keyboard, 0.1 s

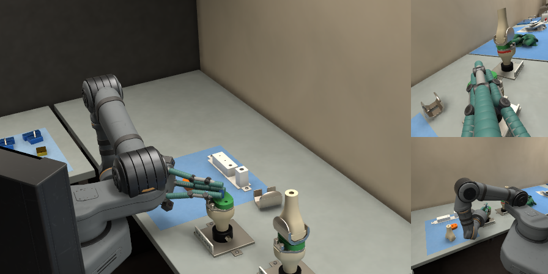R -17 930 1469, 94 -1 -34, -30 -50 -81, 15. Base. Camera 1081, -3 47 88, 100 5 0

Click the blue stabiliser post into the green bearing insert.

> f2 s1 x7
